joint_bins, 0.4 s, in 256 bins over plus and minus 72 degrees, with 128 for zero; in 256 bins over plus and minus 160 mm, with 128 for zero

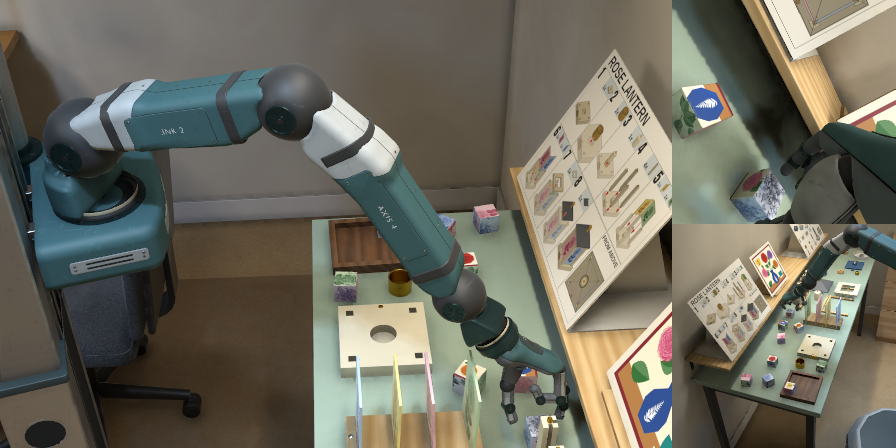R joints 34 66 81 -8 -29, 615 -384 59, -6 -31 -95, 98 -20 0, 36, tips 15 12 125, 15 82 126, 6 43 74. Torso joints 752. Base. Camera 107 -1202 1129, 20 77 -60, 96 -29 -4

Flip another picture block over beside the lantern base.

128 136 120 128 128 94 128 128 128 128 128 128 128 128 128 128 128 128 128
